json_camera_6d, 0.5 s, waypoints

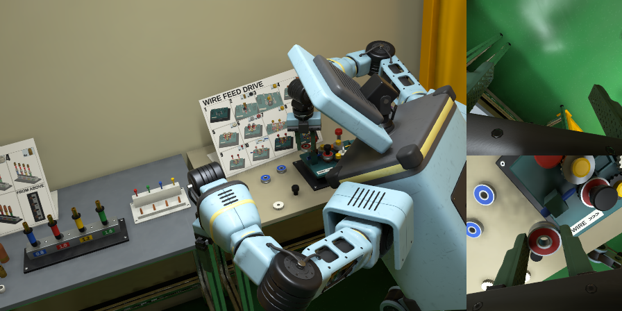R 248 -33 1787, 14 83 55, 98 -3 -21, 36. L -28 227 1258, 14 83 55, -53 53 -67, 110. Base. Camera 1118, -14 -83 -54
{"right": {"position": [0.248, -0.033, 1.787], "rotation": [0.159, -0.563, 0.811, 0.978, -0.025, -0.209], "gripper": 0.036}, "left": {"position": [-0.028, 0.227, 1.258], "rotation": [0.838, 0.193, -0.510, -0.527, 0.529, -0.665], "gripper": 0.110}, "base": [0.000, 0.000, 0.000]}

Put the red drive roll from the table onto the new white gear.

{"right": {"position": [0.351, -0.070, 1.794], "rotation": [0.092, -0.559, 0.824, 0.985, -0.069, -0.156], "gripper": 0.000}, "left": {"position": [-0.028, 0.227, 1.258], "rotation": [0.838, 0.193, -0.510, -0.527, 0.529, -0.666], "gripper": 0.110}, "base": [0.000, 0.000, 0.000]}
